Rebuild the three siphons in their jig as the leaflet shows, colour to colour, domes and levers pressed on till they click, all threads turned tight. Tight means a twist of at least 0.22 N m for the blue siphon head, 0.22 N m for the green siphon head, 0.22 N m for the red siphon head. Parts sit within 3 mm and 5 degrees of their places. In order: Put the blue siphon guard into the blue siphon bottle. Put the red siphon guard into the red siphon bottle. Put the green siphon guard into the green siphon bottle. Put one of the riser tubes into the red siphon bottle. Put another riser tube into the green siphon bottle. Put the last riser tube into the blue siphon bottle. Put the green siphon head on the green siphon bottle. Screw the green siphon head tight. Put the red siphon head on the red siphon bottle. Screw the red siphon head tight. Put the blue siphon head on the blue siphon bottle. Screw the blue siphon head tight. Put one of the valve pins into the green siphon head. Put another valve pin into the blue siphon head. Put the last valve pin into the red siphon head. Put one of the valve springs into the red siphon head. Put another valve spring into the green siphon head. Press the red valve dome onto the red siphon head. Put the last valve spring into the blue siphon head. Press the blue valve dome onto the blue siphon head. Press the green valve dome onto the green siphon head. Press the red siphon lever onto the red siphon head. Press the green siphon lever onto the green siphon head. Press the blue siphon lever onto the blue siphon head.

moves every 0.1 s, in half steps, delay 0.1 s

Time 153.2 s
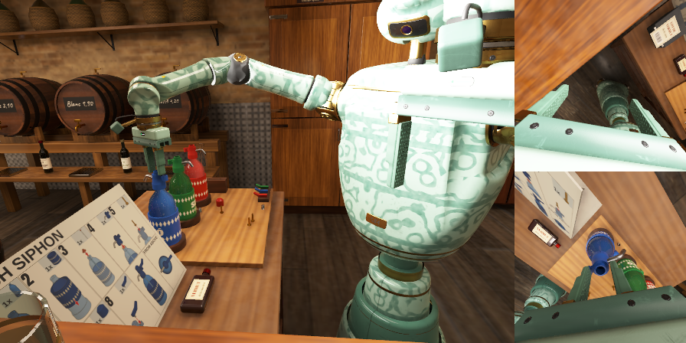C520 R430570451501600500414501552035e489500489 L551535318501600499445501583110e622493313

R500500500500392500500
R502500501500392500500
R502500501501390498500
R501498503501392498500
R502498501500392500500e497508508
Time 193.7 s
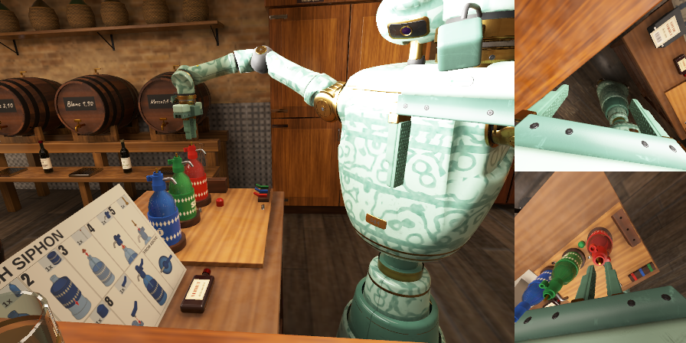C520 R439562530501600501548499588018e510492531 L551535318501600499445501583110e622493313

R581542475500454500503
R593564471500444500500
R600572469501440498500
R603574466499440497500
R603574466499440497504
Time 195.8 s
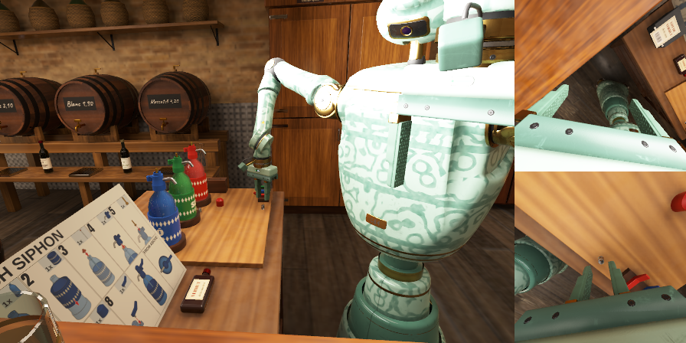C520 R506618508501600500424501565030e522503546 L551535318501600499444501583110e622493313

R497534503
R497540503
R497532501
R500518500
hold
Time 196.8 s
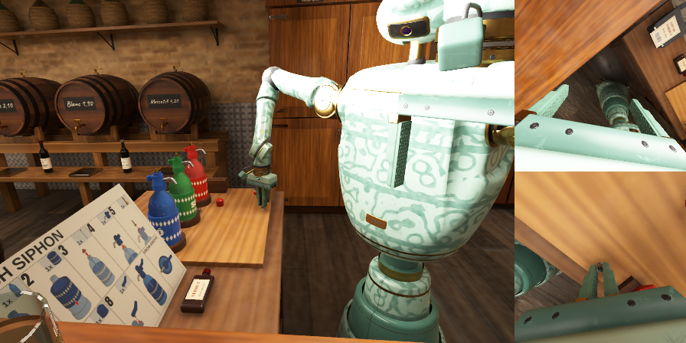C520 R506625509501600500424501565011e520510547 L551535318501600499445501583110e622493313

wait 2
R500478500
R497454501500502500500
R490426503500506500500
R482410504501510498500
R466404512501520498500
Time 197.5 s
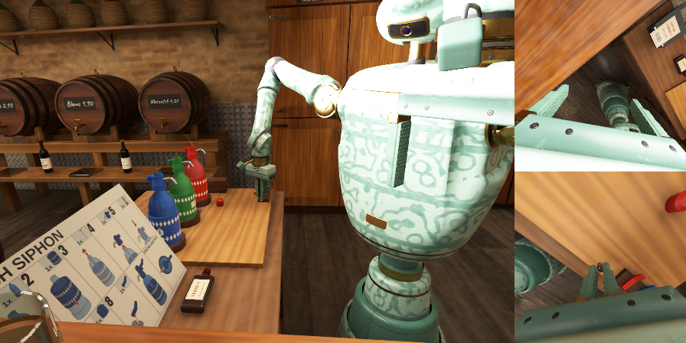C520 R504614509500600500426500567011e523502546 L551535318501600499445501583110e622493313

R450408516500528500500
R431414522500538500500e535460497
R419422527500546500500e522484503
R410426528498550499500
R407426529500552500500
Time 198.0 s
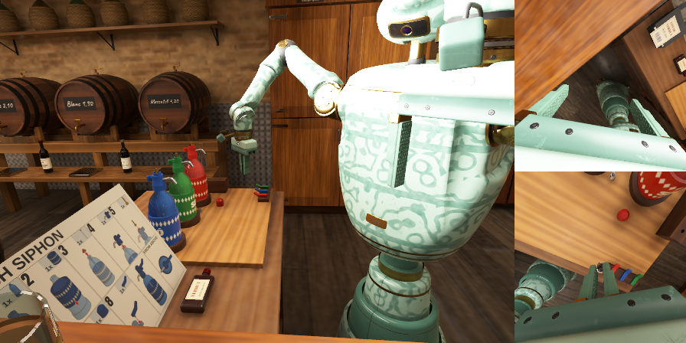C520 R488592515501600501450500587011e532488544 L551535318501600499444501583110e622493313

R407426529500552500500
R407426529500552500500
R407428529500552500500
R407428529501552503500
R407428529501550503500
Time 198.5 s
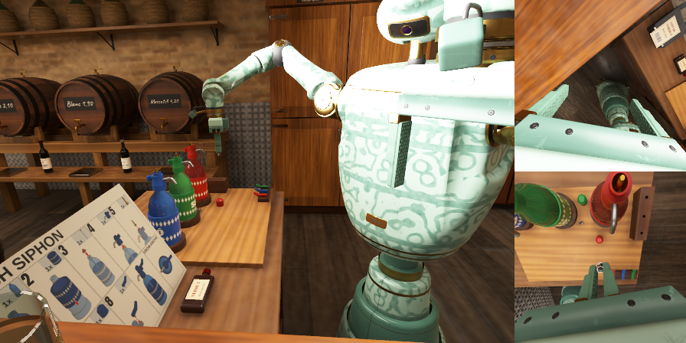C520 R463573523502600500496500600011e527488542 L551535318501600499445501583110e622493313

R410428528502550501500
R419436527500546500500
R428446524501540503500
R447472518501530503500
R464496513501520503500
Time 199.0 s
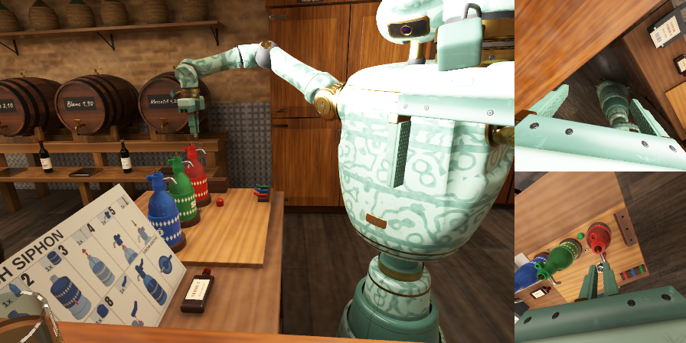C520 R441556529501600500536499593011e514489532 L551535318501600499445501583110e622493313

R480514508500510500500
R492520504500504500500
R499514502
hold
hold
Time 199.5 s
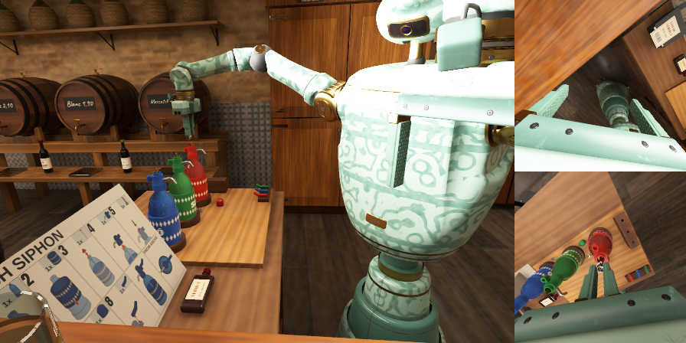C520 R438559531501600500543499590011e509492529 L551535318501600499445501583110e622493313

hold
hold
R502506501
R502512501
R502514501
R502512501
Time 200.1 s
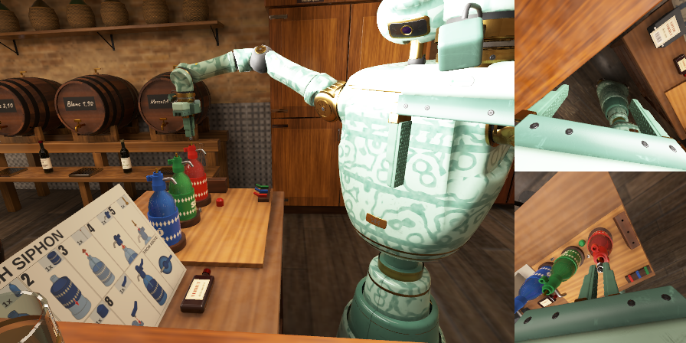C520 R438561531501600500543499590011e509493529 L551535318501600499445501583110e622493313

R502510501
R502508501
hold
hold
hold
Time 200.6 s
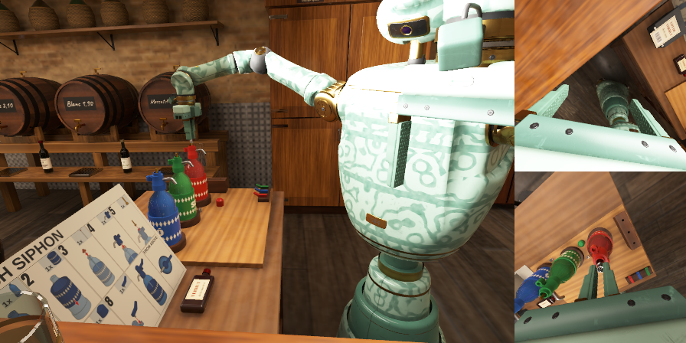C520 R438563531501600500543499590011e509494530 L551535318501600499445501583110e622493313

R500510500
R500522500
R502526501
R500522500
R500512500
hold
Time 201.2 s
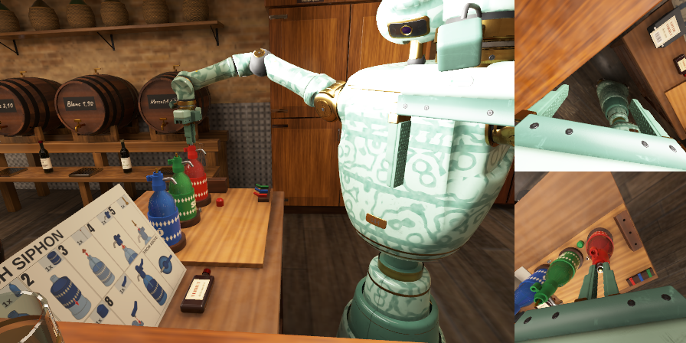C520 R438568531501600500543499590011e508496531 L551535318501600499445501583110e622493313

hold
R502498501500500500513
hold
hold
hold
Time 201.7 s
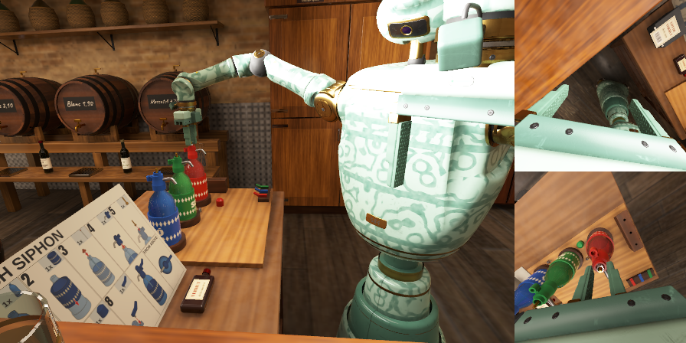C520 R438569531501600500543499590024e508496531 L551535318501600499445501583110e622493313

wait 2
R502478501
R503454499501500503500
R510438497500496506500
R519440494500490511500
R534464493502484518500
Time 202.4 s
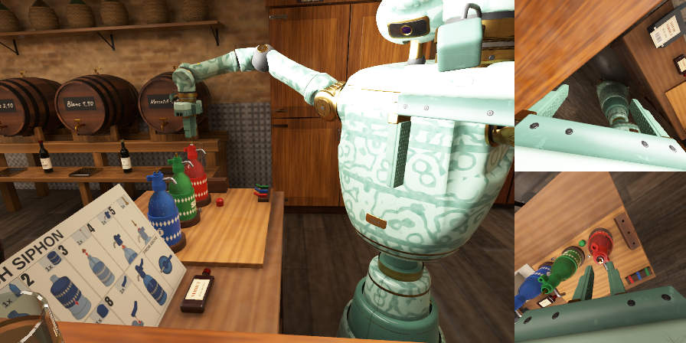C520 R439559530498600501541500591024e511492531 L551535318501600499445501583110e622493313

R546498491503478527500
R558536486503470535500
R568562481503464541500
R574576475502462543500
R575578473502462543500
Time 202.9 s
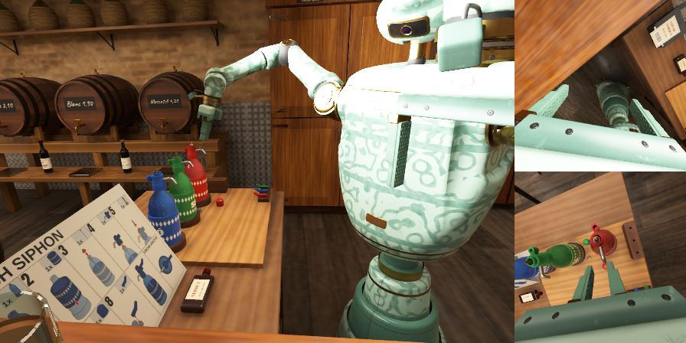C520 R453565527468595499515506599024e533488545 L551535318501600499445501583110e622493313

R570570476501464539500
R565562476501468534500e562526530
R557564476501470534500e567574551
R545570475501470534500e565614557
R524578473500474530500e549634549
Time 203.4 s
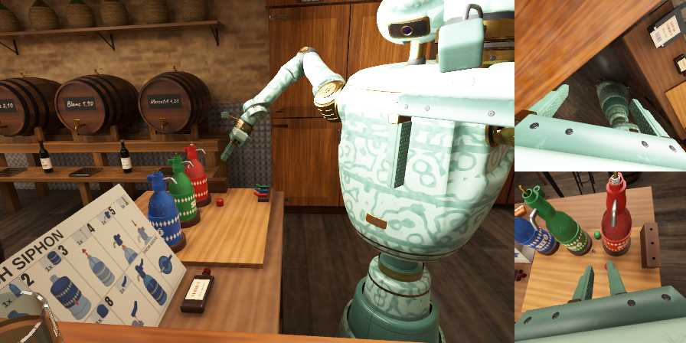C520 R470583520440579486483504598024e553494554 L551535318501600500445501583110e622493313

R498582470501480522500e520642533
R468584472504488514500e490636518
R442586471502494507500e454628499
R431578474e434596488 Le500500500
R433566479e428562481
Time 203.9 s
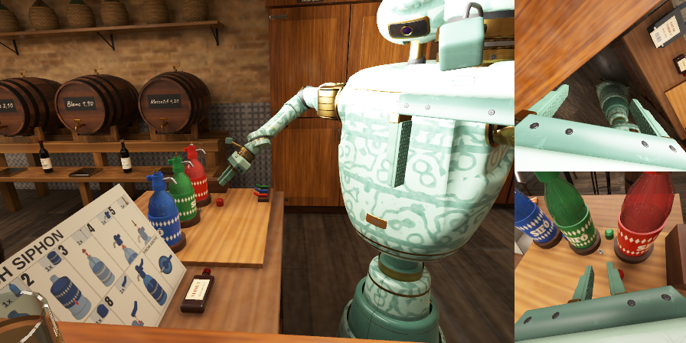C520 R463605512431569478470500595024e555530562 L551535318501600499444501583110e622493313

R446552485e443544482
R463536489e461534484
R480520495e482520492
R494508500e491510495
R499502502
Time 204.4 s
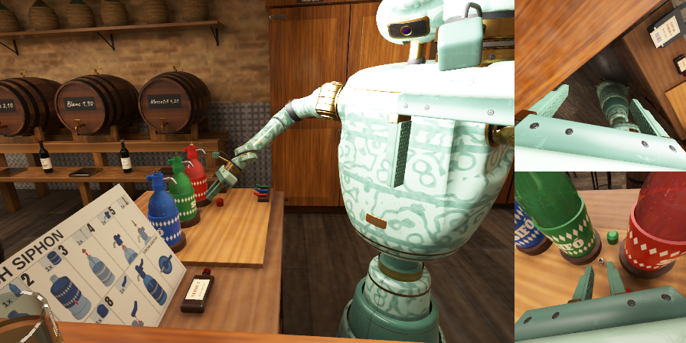C520 R453616509431569478470500595024e542542558 L551535318501600499445501583110e622493313

hold
hold
hold
R498500499508494494500
R494502498515490488503
R491504497524484481500
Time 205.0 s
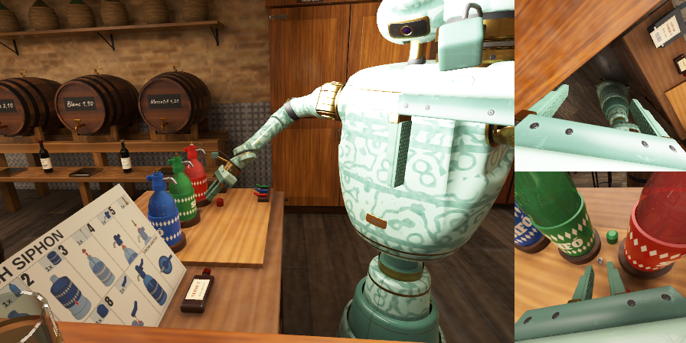C520 R452616509433571479467497594024e540541557 L551535318501600499444501583110e622493313

R489504494529482476500
R490504492530482474503
R492502493527484478500
R493500495519488483500
R496500499512492489500
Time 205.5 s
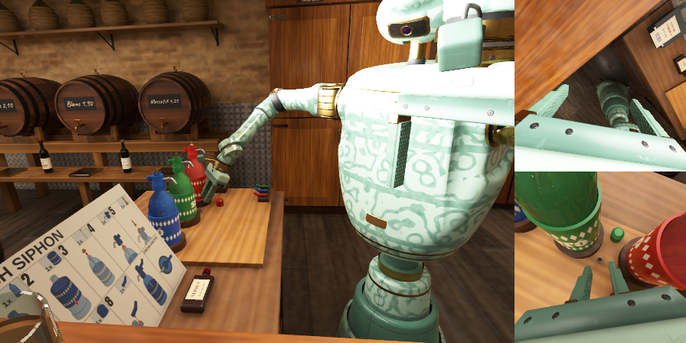C520 R450617508452587489451484586030e525531552 L551535318501600499445501583110e622493313

R498498499
R500498500503498499500
hold
hold
hold
R494510498
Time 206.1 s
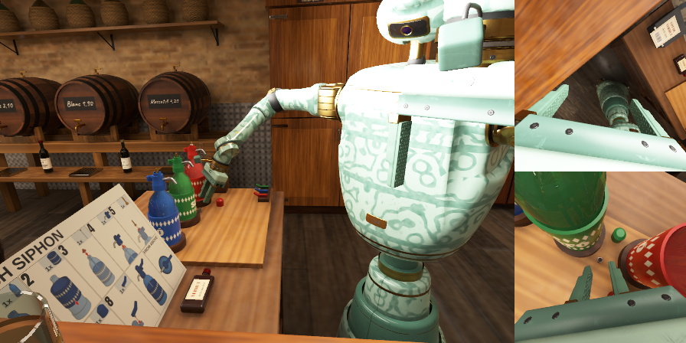C520 R449617507455589491448482584030e523531551 L551535318501600499445501583110e622493313

R487522495
R483530494
R482530496
R486524497
R492516499
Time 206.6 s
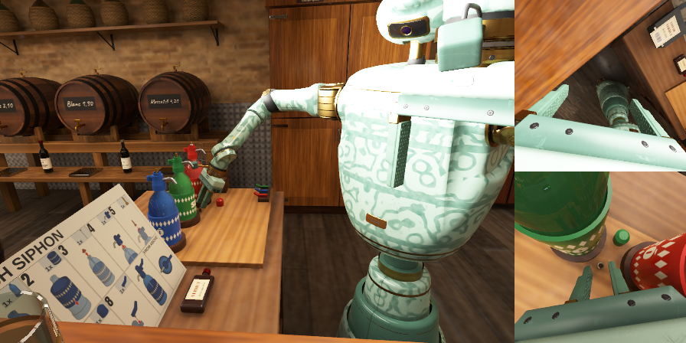C520 R446623506455589491448482584030e517531547 L551535318501600499445501583110e622493313

R496508499
hold
hold
R502498501499500502497
hold
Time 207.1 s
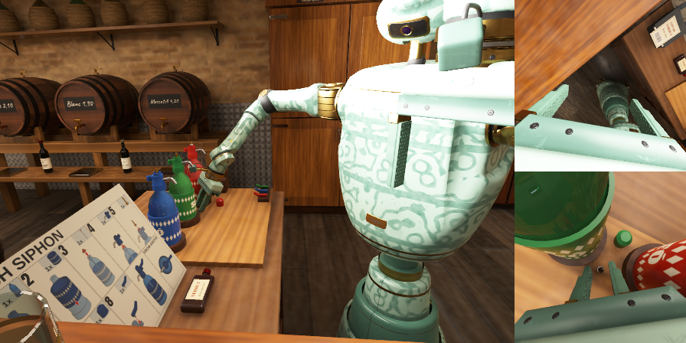C520 R445625506455589491448482584030e515531545 L551535318501600499445501583110e622493313

R500500500500500500497
R500500500
R500500500500500500497
hold
R502498501500500500497
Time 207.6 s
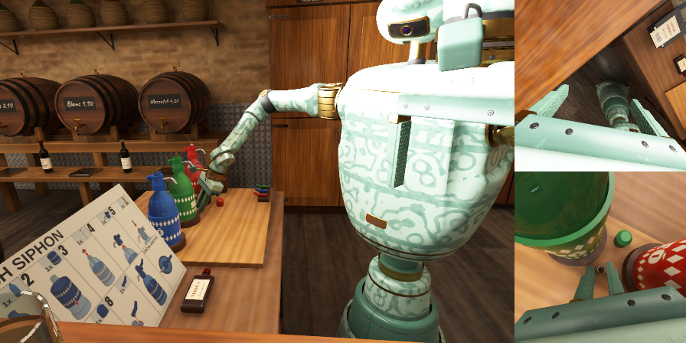C520 R445625506455589491449482584021e515531545 L551535318501600499445501583110e622493313

hold
R500498500500500500497
hold
R500500500500500500497
hold
